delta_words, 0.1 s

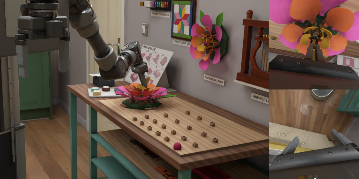R -206 172 908, 0 100 0, 59 0 81, 110. L 64 465 2089, 33 93 15, -44 1 90, 9. Base. Camera 1432, 1 23 97, 100 -2 0

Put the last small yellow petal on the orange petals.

R right 0 L left 1 down 5 near 1 tipaway 0 close 1
